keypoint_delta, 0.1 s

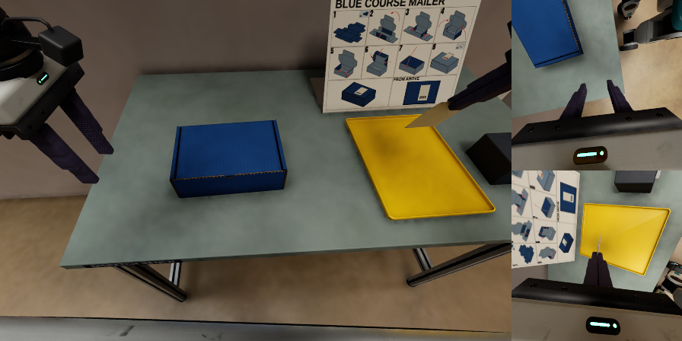R 384 284 367, -3 90 44, 7 45 -89, 0. L -264 306 242, 0 100 0, -4 0 -100, 50. Base. Head 2 54. Camera 498, 0 81 59, 100 0 0

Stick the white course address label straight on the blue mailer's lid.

R442501503498500498498496506 L500500500500500500500500500 B500500500 E500499
